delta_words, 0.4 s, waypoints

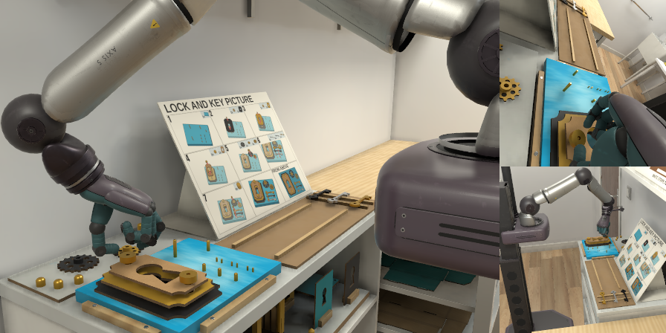R -182 286 674, 0 100 0, 89 0 45, 14, tips 17 26 106, 17 67 107, 6 44 74, -10 40 66, -21 39 59. Base. Camera 346, 0 22 98, 100 0 0

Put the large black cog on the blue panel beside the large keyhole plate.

R left 48 down 8 away 37 tipaway 2 ccw 24 tipleft 2 close 5t500504499i500495499m500500499r500500499l500500499 B500500500
